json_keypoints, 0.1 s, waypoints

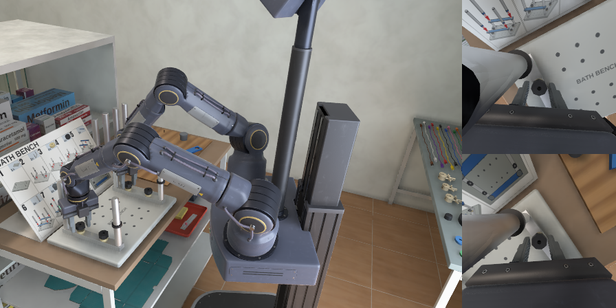R 510 -260 789, 9 -11 -99, -78 -63 0, 36. L 606 2 787, 9 -10 -99, -78 -63 0, 40. Base. Camera 188 979 1618, -5 -88 -47, -100 1 8
{"right": {"points": [499.4, -247.4, 907.6, 531.8, -242.8, 788.8, 487.9, -278.0, 788.8]}, "left": {"points": [595.7, 14.6, 906.4, 583.0, -16.6, 787.4, 629.6, 20.9, 787.6]}, "base": [0.0, 0.0, 0.000]}

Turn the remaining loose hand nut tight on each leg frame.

{"right": {"points": [493.9, -256.5, 907.8, 519.1, -235.8, 789.0, 499.6, -288.6, 789.0]}, "left": {"points": [591.2, 6.1, 906.9, 596.8, -25.4, 787.9, 616.2, 27.3, 788.1]}, "base": [0.1, 0.1, 0.000]}
